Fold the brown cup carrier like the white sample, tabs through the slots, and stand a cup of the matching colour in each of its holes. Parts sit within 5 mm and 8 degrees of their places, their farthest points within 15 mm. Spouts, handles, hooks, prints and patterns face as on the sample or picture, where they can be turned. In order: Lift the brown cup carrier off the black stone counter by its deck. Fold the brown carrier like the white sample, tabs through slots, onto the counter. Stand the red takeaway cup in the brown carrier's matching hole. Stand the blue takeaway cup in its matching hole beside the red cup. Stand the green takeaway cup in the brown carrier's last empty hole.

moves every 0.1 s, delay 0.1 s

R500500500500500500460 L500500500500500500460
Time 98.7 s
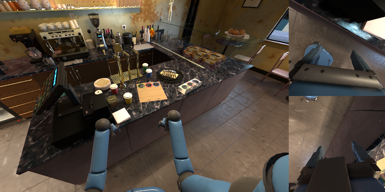C543 R536687350494599516409488540094e547656266 L438687339500598521571485569094e441657252 E495543

R500500500500501500460 L500500500500499500460
R499500501499503501460 L501499500500497499460
R498500502498506503500 L501499501500493498500
R498500504498510504460 L501499502501489497500
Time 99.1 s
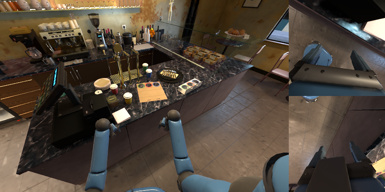C543 R536687351493599515410487543074e547656267 L439687339500598521568485571087e441657252 E495543

R497500506498513505460 L502499502501486496460
R497500506497515506470 L503499501501484495500
R496501506496516506500 L503499502501483495500
R496500506496516506500 L502499502500483495500
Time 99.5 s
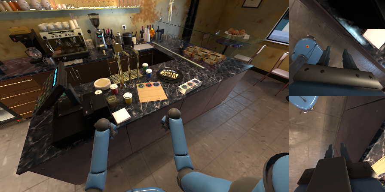C543 R534687354487598513425482564023e547655271 L440687340502597523546479586040e441657252 E495543

R496500507496516506500 L502498502500483495500
R497500507495516506500 L503498502501483495500
R497499506495516506500 L503499502501482495500
R497499506495516506500 L502499502500482495500
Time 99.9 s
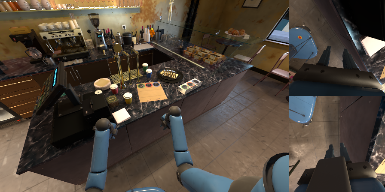C543 R533687356482598510442481579023e547654274 L441686341503597524523476594040e441657252 E495543

R496499506495516506500 L502499502501483495500
R496498507495516505500 L503499502501483495500
R497498507494516505500 L503498502501483495500
R498498506494516506500 L502498503501483495500
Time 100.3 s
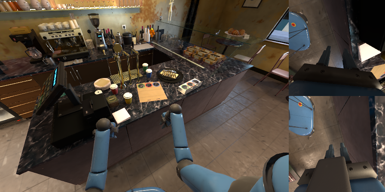C543 R531687360475597506469486594023e548652279 L442685343504596526492474596040e441657252 E495543

R498497506494516505500 L502499503500482495500
R497498506493516505500 L502499502500482495500
R497497507493516505500 L502498502501483496500
R497497506494515505500 L502498502501483496500
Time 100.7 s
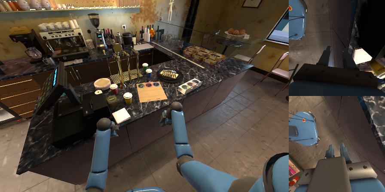C543 R530686363468595504494494600023e548650283 L443685344503596528464475590040e441657252 E495543

R498497506493515505500 L502499502501482495500
R498496506493516505500 L503499502501482495500
R498496506493515505500 L503499502501483495500
R498496506492515505500 L502498502501483495500
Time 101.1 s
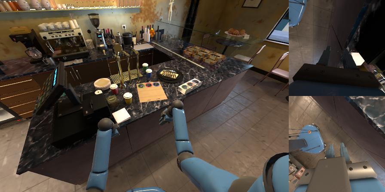C543 R529684365463593502515504599023e549649286 L444685345503595530442477578040e441657252 E495543

R498495506492515505500 L502498502500483495500
R499495506492515504500 L502499503500483495500
R499496506491515504500 L502499502501482495500
R499495507491515505500 L502499502501482495500
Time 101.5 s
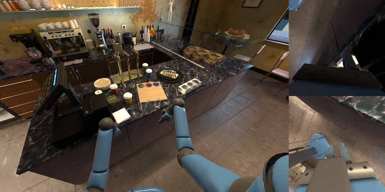C543 R528683368456590500537518591023e550647289 L445684346502595531421482559040e441657253 E495543

R499495506491515504500 L502499502501483495500
R499494506491515504500 L502498502501483495500
R499494506491514504500 L502498502501483495500
R499494505490514504500 L502498502501483495500
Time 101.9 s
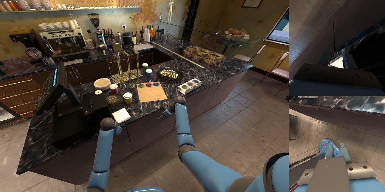C543 R528680371450587498555533576023e552645293 L446684347500594533407488535040e442657253 E495543

R499493506490514504500 L502499502500482495500
R500493506490514504500 L502499502500482495500
R500493506490514504500 L502499502501484495500
R500493506490514504500 L501499502501486496500
